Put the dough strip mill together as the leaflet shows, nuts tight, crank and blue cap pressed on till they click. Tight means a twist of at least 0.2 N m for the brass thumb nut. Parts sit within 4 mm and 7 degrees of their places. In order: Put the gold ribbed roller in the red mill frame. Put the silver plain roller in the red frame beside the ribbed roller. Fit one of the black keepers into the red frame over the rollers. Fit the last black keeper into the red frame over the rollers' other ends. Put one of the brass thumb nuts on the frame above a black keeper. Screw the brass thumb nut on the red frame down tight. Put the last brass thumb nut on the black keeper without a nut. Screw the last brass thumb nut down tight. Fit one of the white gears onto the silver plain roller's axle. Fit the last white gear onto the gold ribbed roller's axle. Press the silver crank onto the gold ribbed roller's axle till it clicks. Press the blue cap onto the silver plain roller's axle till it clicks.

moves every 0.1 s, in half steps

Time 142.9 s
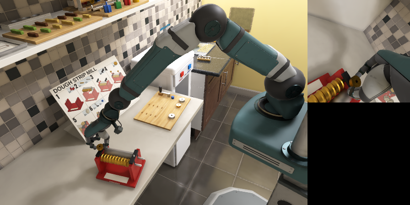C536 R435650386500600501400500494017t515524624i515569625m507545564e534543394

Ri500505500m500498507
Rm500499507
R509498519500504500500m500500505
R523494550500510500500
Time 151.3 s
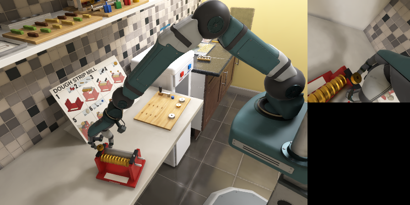C536 R438650386500600500400500496026t515520624i515577626m507544574e535541394

R514500533500506500500i501488498
R522500539501506498500
R531500523501504498500i501488498
R530498496500500500500i500498500
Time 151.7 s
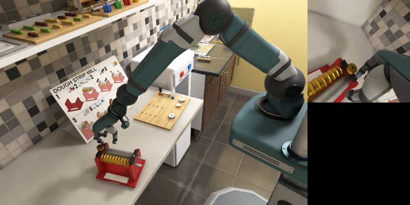C536 R443650392501600500400501499020t515520624i515566624m507544574e537539396

R524500471500496500500i500505501
R513500457500492500500i500507501
R500500452500490500500i500506501
R484500458500492500500i500507501
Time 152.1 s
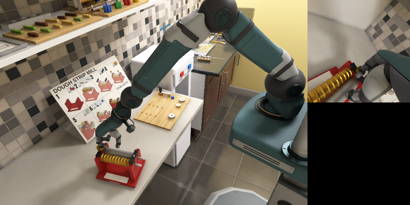C536 R446650384500600500400500494022t515520624i516569625m507544574e539537393

R474502475i500506501
R472500503500502500500i500501500
R476498529500506500500
R485500542500508500500
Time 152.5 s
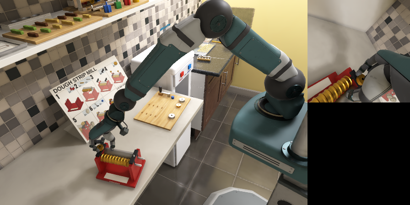C536 R440650383500600500400500494024t515520624i517574626m507544574e536540393

R496500547500508500500
R511500544500506500500i498495499
R521500531500504500500i499493499
R525500513i499494500
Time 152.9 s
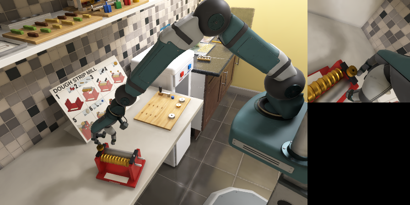C536 R441650391500600500400500498024t515520624i515574625m507544574e537540396

R526500501i500499500
R524498487500498500500
R519498473500496500500
R509500467500494500500i500501500
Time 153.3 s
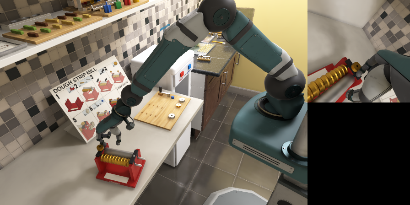C536 R446650389500600500400500498023t515520624i515572625m507544574e539537395

R499502462500492500500
R490502465i501503501
R480502471501496498500i501504501
R474500486i500504501
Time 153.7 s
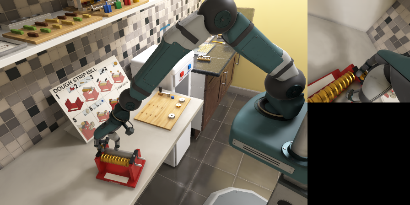C536 R444650382500600500400500493024t515520624i516573625m507544574e538538393

R475500502500500500500i500501500
R477498516499504502500i500499500
R483500527500506500500
R491500535500506500500i499500500
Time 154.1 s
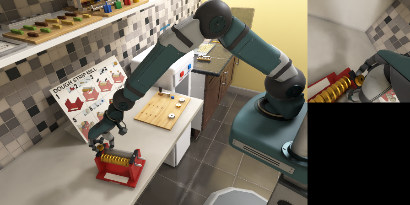C536 R439650383501600500400501494025t515520624i517575626m507544574e536541393

R500500544500506500500
R514500542500506500500i498495499
R524500530500506500500i499494499
R525498513i500495499
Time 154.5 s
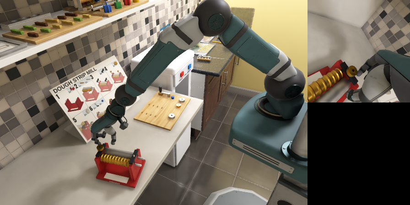C536 R440650390500600500400500498024t515520624i515574625m507544574e537540396

R524500500500500500500i500499500
R524500487500496500500i500501500
R519500473500494500500
R509500467500494500500
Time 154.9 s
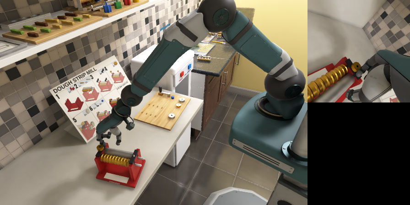C536 R446650389500600500400500497023t515520624i515572625m507544574e539537395

R499500462500494500500
R490500465500494500500i501503501
R480502471501494498500i501504501
R474502484
